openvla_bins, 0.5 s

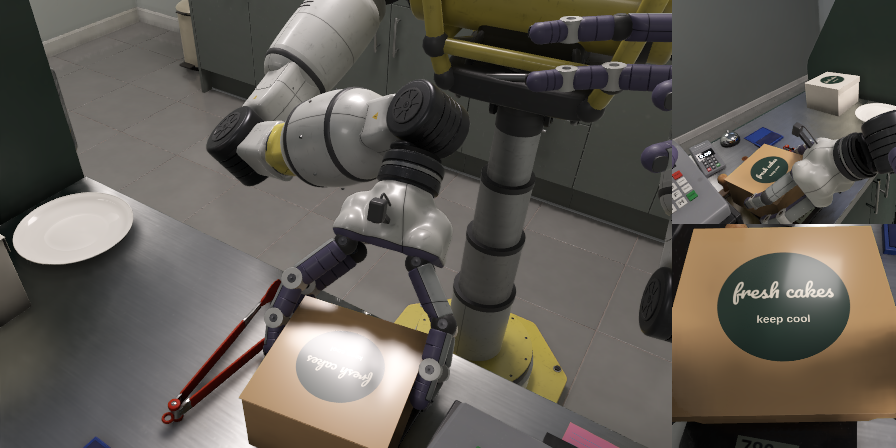R 20 177 767, -31 94 -15, -92 -25 31, 166, tips 29 -97 235, 29 95 235, -29 95 235, -29 -94 235. L 274 -144 636, -98 18 -11, -18 -49 85, 202, tips 29 117 235, 29 -117 234, -29 -117 234, -29 117 234. Camera 687, 0 -78 -63

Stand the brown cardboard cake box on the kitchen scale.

128 128 128 128 128 128 218 128 125 128 128 132 128 128 132 128 128 124 128 128 128 128 128 128 128 255 128 128 128 128 128 128 128 128 128 128 128 128
